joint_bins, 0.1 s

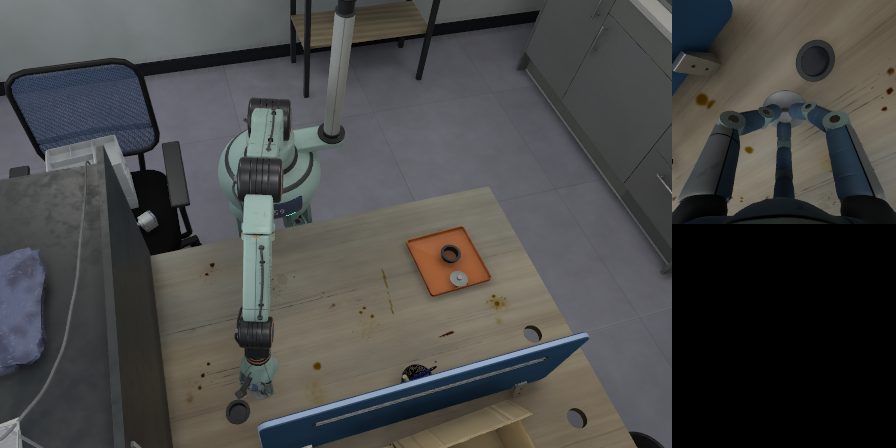R joints 15 56 74 2 35 143, 633 -176 854, 18 -5 -98, -93 -35 -16, 12, tips 0 -13 146, 13 8 146, -13 7 146. Torso joints 315. Base. Camera 1092 -195 2262, -53 21 -82, 28 96 6

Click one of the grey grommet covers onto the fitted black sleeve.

134 136 117 128 139 126 0 128 128 128 128 128 128 128 128 128 128 128 128 128
